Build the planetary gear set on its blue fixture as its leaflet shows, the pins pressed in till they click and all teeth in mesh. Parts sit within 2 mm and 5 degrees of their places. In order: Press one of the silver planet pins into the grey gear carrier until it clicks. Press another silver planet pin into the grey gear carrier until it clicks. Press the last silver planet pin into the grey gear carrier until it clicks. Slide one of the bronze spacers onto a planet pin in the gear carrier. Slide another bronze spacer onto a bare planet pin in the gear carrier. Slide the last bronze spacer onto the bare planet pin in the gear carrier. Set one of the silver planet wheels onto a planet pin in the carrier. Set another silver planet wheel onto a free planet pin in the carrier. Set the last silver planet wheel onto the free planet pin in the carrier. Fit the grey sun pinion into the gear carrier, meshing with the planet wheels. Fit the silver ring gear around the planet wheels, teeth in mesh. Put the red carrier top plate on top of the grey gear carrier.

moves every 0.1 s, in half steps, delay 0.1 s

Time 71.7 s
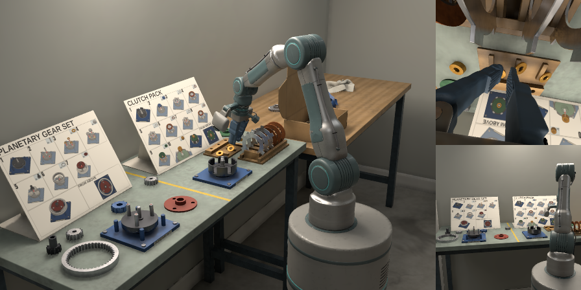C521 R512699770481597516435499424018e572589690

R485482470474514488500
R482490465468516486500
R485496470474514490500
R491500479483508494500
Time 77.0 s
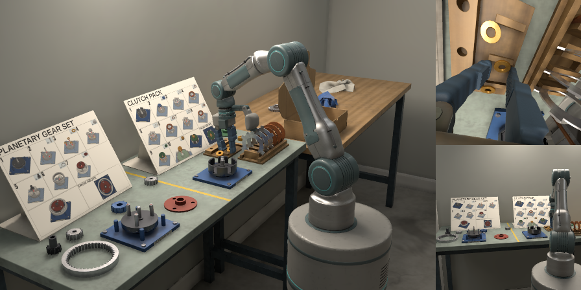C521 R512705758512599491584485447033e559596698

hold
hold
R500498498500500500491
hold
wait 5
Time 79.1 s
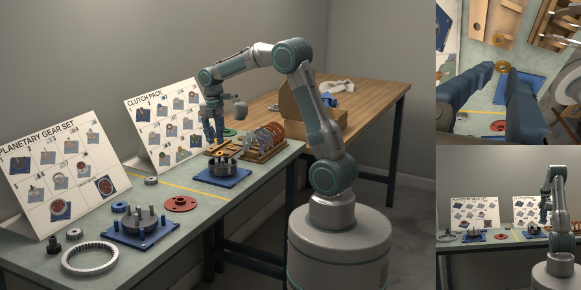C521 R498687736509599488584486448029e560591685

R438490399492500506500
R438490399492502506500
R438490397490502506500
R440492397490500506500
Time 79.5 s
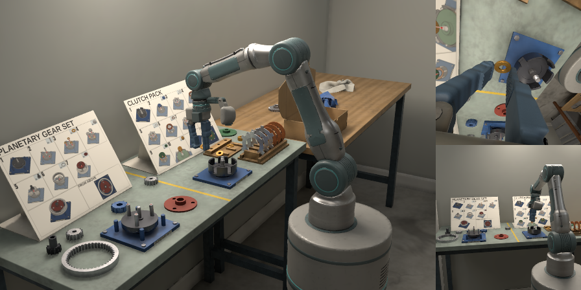C521 R485685716506598483584486448029e558590679

R443492396490500506500
R445490394490500508500
R447490395490500508500
R449490393490500508500
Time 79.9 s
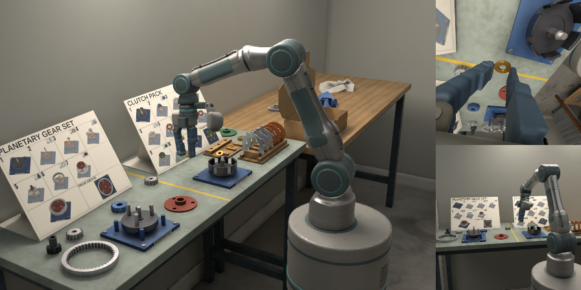C521 R474684697503597478584486448029e555590674

R452490392488500507500
R456490391488500507500
R458490391490500506500
R460490390490500506500
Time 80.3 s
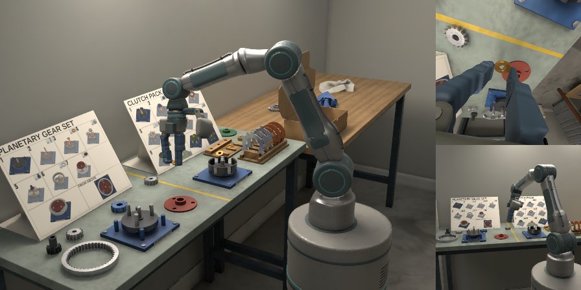C521 R463682672498596471585486450029e552590668

R463490388490500506500
R465490389490502508500
R467490387490502508500
R469490388490500506500
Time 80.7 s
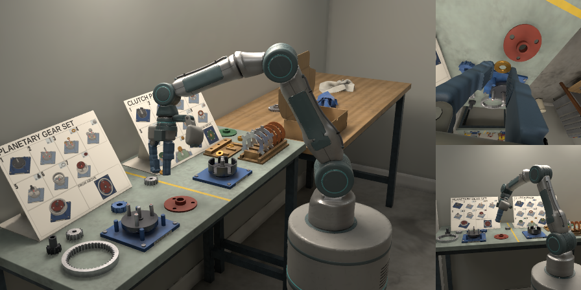C521 R455681649495594466586486450029e549591662

R471490388490500506500
R472490386490500506500
R474488387490500506500
R474492387493500504500
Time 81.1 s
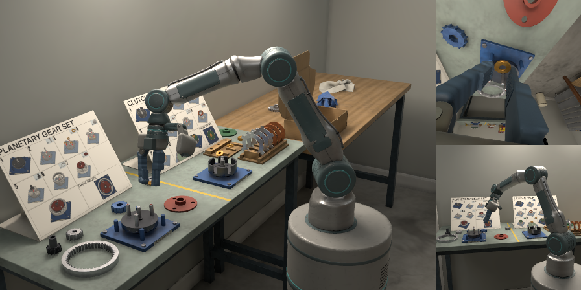C521 R449679625492591460586486451029e546593655

R471496388493500504500
R474504395493500504500
R479514409
R484524437495500503500
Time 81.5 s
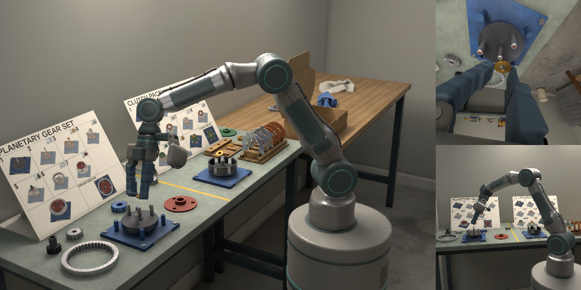C521 R443679602490590457586486451029e541596647

R491528467
R498522491
hold
hold
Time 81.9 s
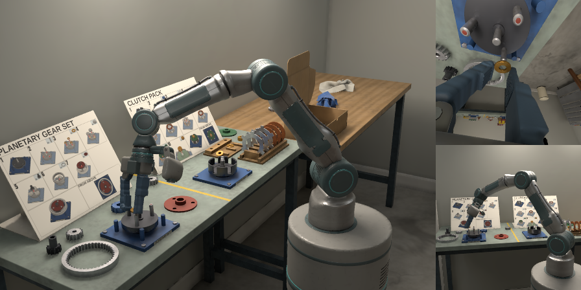C521 R441684593489589455586486452029e537599644

hold
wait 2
R503498503
hold
R503496503
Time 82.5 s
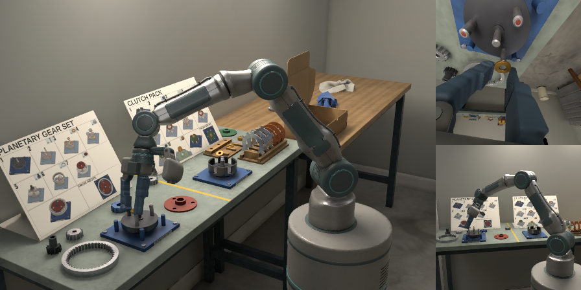C521 R441685593489589455586486452029e537599644

R503496503
hold
hold
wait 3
R502502499502500500500
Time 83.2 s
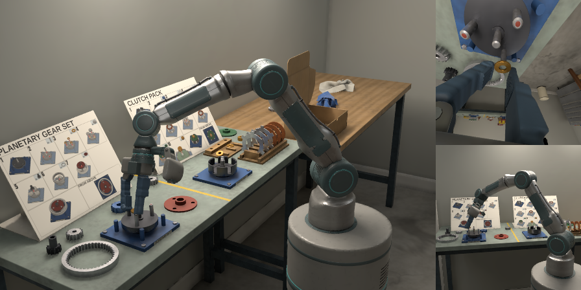C521 R441685594489589455586486452029e537599644

R502508499
R504512499
R504512501
R502514500
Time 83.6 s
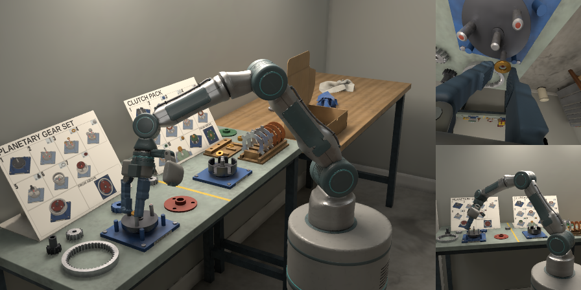C521 R441687593489589456586487452029e537599644

R502520500
R502522500
R504522501
R502516500
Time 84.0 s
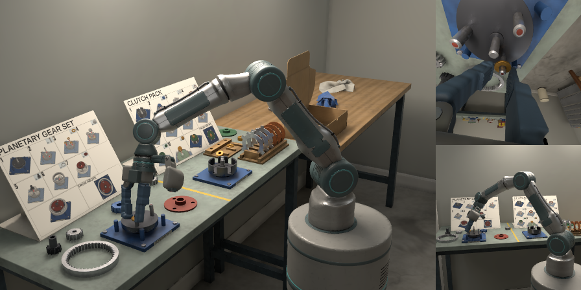C521 R441692593489589456586487452029e536600643

R502510500
hold
hold
hold
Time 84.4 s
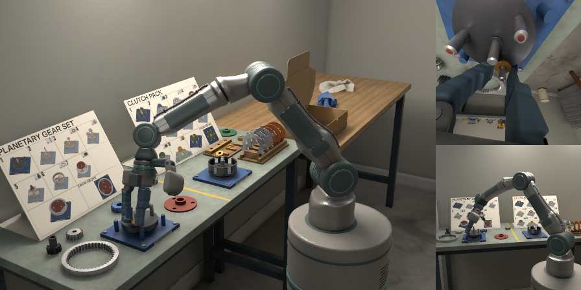C521 R441694593489589456586487451029e535600643

R504498501500500498510
R504498501500500498507
hold
R502496500
R502486500
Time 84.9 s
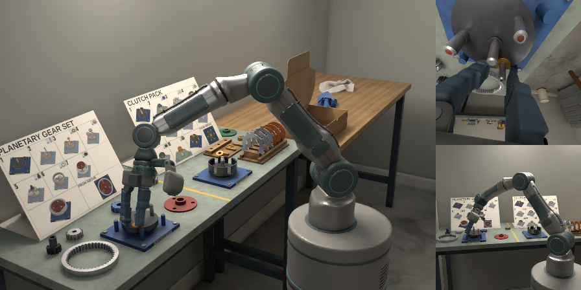C521 R441694593490589456586486451036e535601643

R504470501
R505450505
R506438516
R511442540502500500500
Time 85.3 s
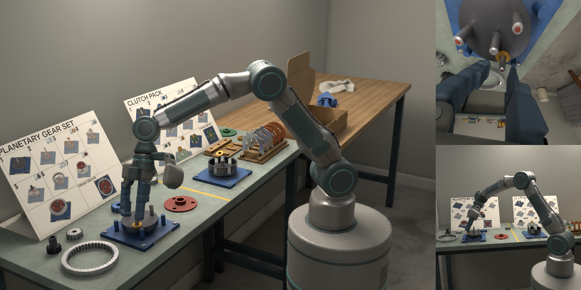C521 R441687594490589456586486451036e536599643

R516454572
R520472597504500499500
R521486612504502499500
R522500614507500498500
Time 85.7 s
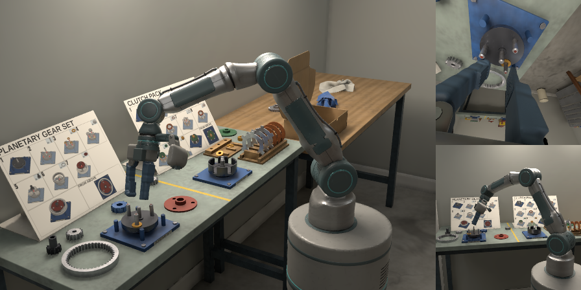C521 R444680610490590458586487451036e542595649

R524504615507500498500
R524508615507500498500
R524508615507500498500
R524508615509500498500
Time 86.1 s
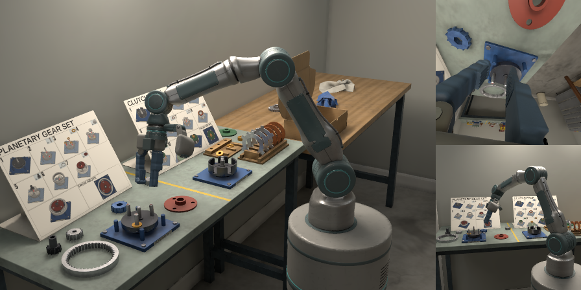C521 R448681633490591461586488450036e546593657

R526510613509500498500
R530508614509502498500
R532508615509502498500
R535508613509500498500
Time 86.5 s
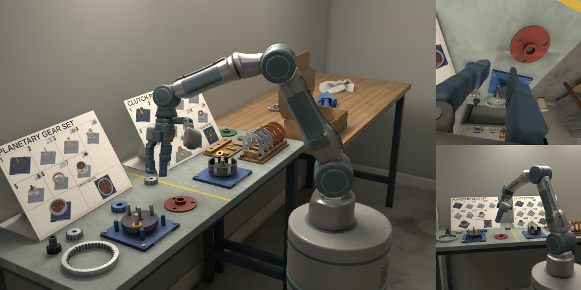C521 R453683657491593465585489449036e548592664

R537508612509500496500
R541508611509500496500
R544508609511500496500
R546508608511500498500
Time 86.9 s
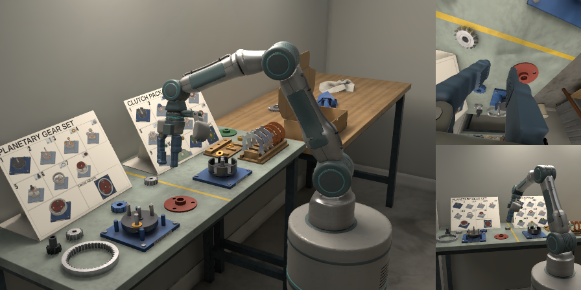C521 R459685677493595470585490449036e551591670

R548508608509502498500
R551508607509502498500
R553510605509500496500
R556508602509500496500
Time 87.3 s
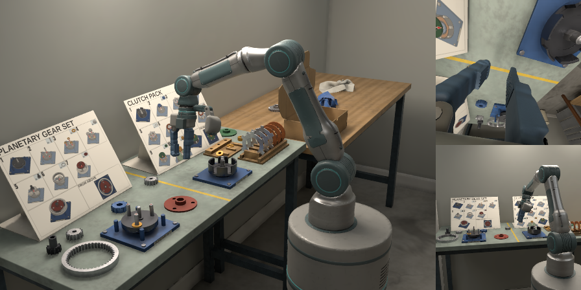C521 R470687702494597476585492448036e554591676

R558508602509500496500
R558508600509500498500
R558508600507500498500
R559508598507502498500
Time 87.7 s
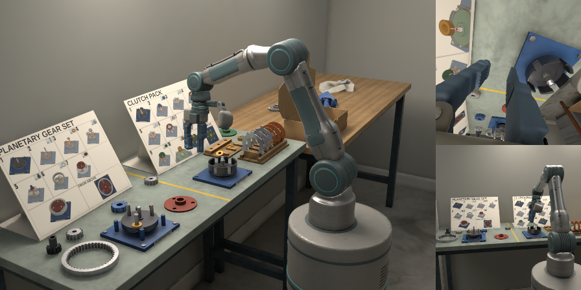C521 R480689721495598480585493448036e557591683

R559510598507502498500
R557508596507500498500
R554510591507500498500
R544510574
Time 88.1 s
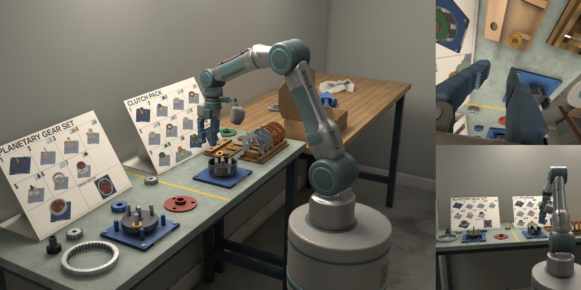C521 R493691744497599484585494447036e559593690

R531510551
R516506527
R506502510
hold
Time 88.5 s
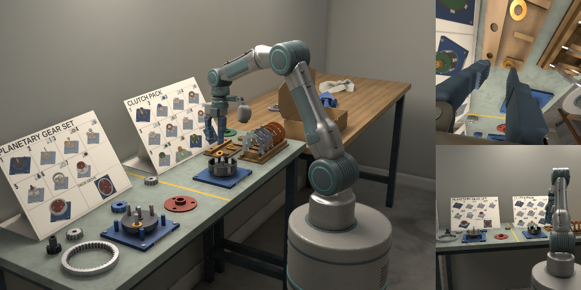C521 R499694754497599485584494447036e560595696

hold
R501498496
hold
R501498496500500500477
R500496498
